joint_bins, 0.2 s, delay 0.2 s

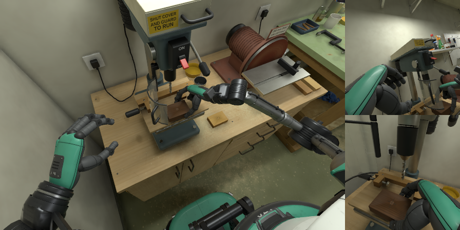R joints 47 31 -41 114 40 -71 61, 520 -2 230, 4 54 -84, 99 5 8, 54, tips 18 7 124, 24 77 125, 7 75 125, -10 43 56, -22 42 50. L joints 14 28 36 132 90 -72 1, 415 251 413, 43 -71 -56, -67 16 -73, 42, tips 15 -19 124, 21 -75 125, 4 -76 125, -12 -76 122, -27 -78 109. Torso joints 286. Camera 196 189 771, 48 -22 -85, -43 -90 -1

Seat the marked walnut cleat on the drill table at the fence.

128 128 128 128 128 128 128 103 128 128 128 128 128 128 128 128 128 128 128 128 128 128 128 124 127 115 124 122 131 94 112 128 128 128 128 128 128 128 128 128 128 128 128 128 128 128 128
